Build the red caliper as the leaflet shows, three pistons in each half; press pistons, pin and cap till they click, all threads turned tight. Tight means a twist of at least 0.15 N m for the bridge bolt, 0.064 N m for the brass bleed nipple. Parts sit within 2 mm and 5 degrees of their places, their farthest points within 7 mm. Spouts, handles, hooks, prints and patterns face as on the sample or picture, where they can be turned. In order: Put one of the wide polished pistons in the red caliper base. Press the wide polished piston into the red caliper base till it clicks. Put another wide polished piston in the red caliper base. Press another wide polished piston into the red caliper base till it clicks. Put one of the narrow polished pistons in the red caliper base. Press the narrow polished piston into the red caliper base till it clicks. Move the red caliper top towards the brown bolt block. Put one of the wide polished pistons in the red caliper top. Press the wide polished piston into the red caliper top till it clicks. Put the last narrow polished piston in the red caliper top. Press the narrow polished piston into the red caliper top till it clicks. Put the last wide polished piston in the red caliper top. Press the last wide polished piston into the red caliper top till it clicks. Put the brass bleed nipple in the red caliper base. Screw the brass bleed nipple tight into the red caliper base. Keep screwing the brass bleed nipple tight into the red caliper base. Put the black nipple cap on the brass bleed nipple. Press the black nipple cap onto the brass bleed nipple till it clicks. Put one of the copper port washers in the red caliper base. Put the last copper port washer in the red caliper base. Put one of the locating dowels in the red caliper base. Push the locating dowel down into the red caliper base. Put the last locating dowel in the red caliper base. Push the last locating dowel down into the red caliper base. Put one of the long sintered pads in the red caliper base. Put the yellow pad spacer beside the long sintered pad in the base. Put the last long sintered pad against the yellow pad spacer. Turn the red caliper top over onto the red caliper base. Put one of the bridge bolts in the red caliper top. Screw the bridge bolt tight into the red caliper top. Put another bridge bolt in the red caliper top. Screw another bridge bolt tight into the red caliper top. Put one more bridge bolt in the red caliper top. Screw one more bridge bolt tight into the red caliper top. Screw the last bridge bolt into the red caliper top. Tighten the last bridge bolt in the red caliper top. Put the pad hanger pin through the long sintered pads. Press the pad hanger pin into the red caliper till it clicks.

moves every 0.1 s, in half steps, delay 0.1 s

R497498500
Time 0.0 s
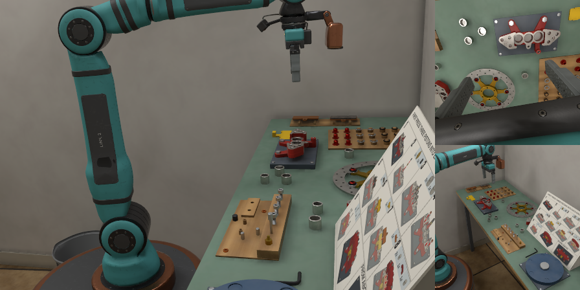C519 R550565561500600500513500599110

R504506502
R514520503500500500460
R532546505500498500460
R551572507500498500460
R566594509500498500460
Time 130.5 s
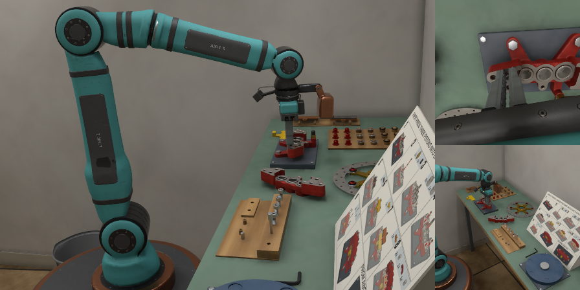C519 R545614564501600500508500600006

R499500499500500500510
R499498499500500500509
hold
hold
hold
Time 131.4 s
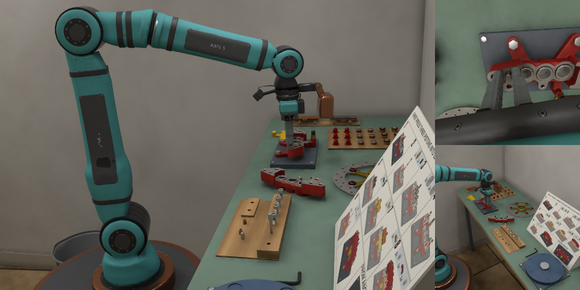C519 R545613564500600500508500600015

R500486500
R500492500500500500485
R501496499
R503498500
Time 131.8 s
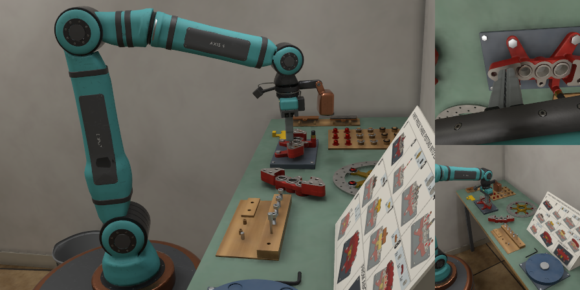C519 R545611564500600500508500600000

R503504500
R500512500
R500522500
R499526499
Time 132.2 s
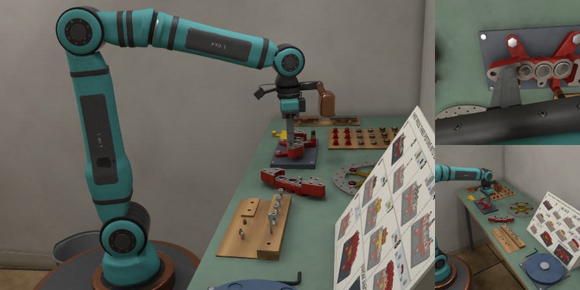C519 R545613564501600500508500600000

R499532499
R499536499
hold
hold
hold
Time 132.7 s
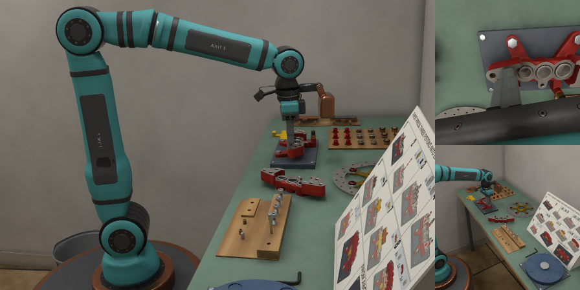C519 R545614564501600500508499600000

R497514500
R497496497
R493462487499502501500
R487434469499506501500
R472438436500512500500
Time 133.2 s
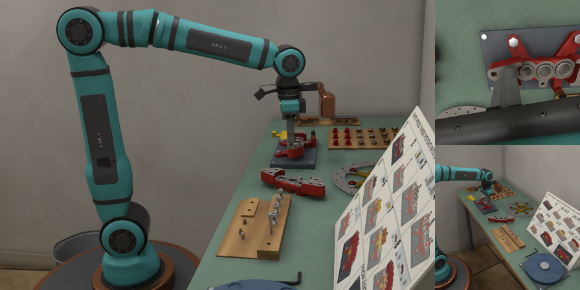C519 R545609562500600500509500600000

R458470404500520500516
R450504381500524500500
R448516373500524500500
R449518372500524500500
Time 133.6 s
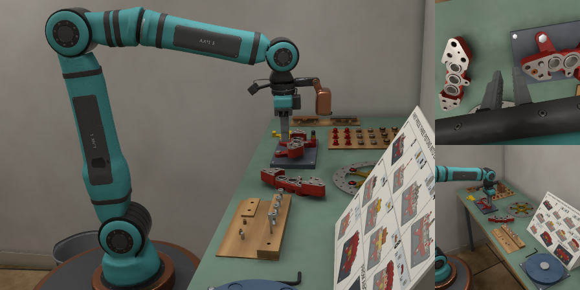C519 R538607544500600501521499598016

R448518373497524500500
R449520372497524500500
R446520371497524500500
R446520371499524501500
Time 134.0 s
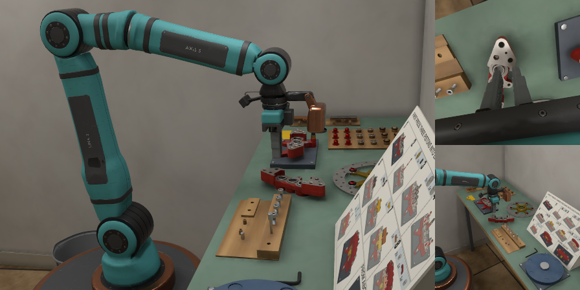C519 R529610523500600501535499594016

R446520371499526501500
R448520370499524501500
R448520370497524500500
R448518370497524500500
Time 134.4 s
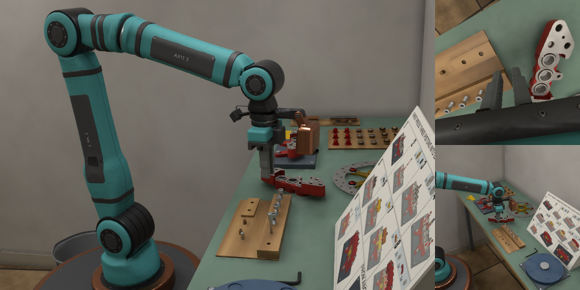C519 R520614501500600501548499588016

R446520371497524500500
R449520372499526501500
R448520373499524501500
R449518374499524501500
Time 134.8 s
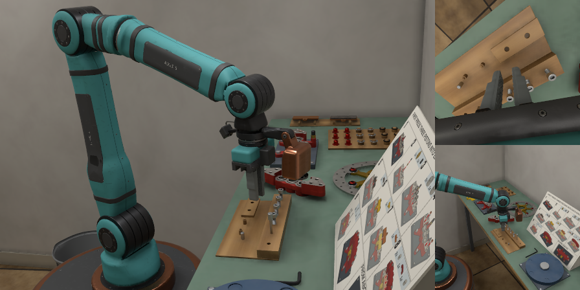C519 R512617479500600501561499580016

R450518381497522500500
R460514403497518500500
R470510429497514500500
R484504460
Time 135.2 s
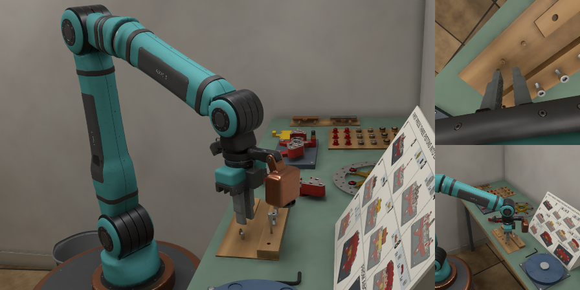C519 R505620462501600501569499572016

hold
R497498497
R499498501499500501500
hold
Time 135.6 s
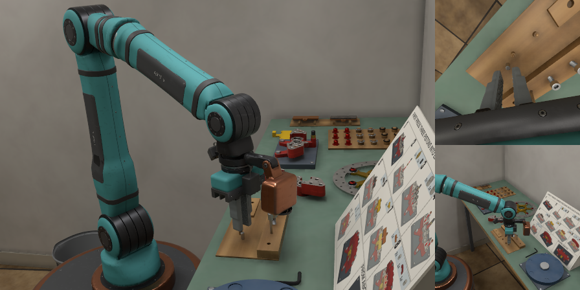C519 R504621460500600500570500571016

hold
R500508503
R500518503
R500526503
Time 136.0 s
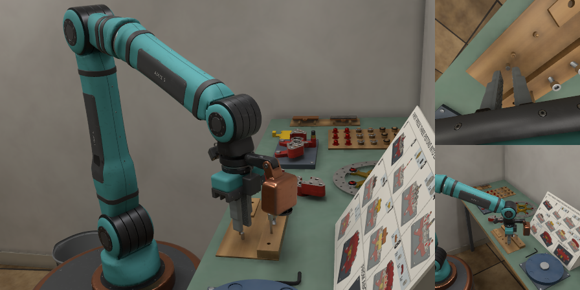C519 R504622460500600500570500571016

R500526503
hold
R499506501
R499500501
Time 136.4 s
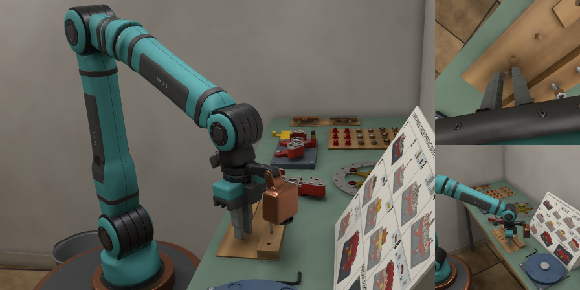C519 R504626460500600500570500571016

R499498501500500500484
hold
hold
hold
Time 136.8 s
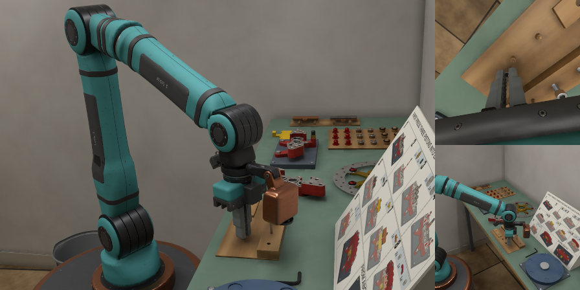C519 R504626460500600500570500571006

R499494501
R499480501
R501464507
R511450534500496500500
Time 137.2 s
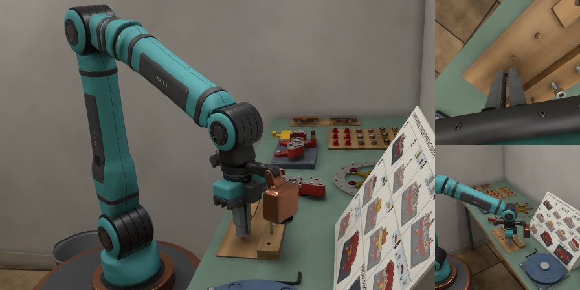C519 R504624460500600500570500571006

R521448566500490500500
R535458600500484500500
R541472621500482500500
R547484633501480499500
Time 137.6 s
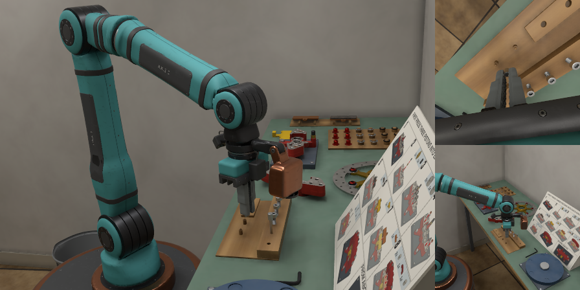C519 R509616474499600499565501576006

R546488635501480499500
R548488637501480499500
R546488635501480499500
R548488637501480499500
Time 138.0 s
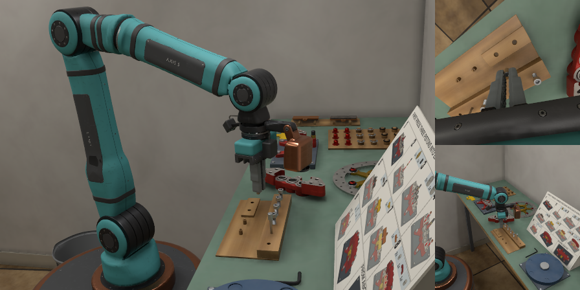C519 R518615496500600499555501583006

R548488634501480499500
R549488635503480500500
R549488635503482500500
R548490637503482500500
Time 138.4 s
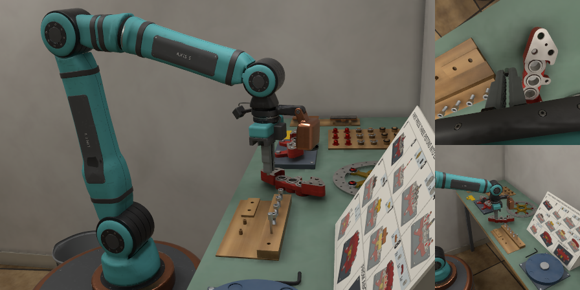C519 R526613519499600499545501589006

R546490635501480499500
R546490635501480499500
R548488634501480499500
R549488635503480500500
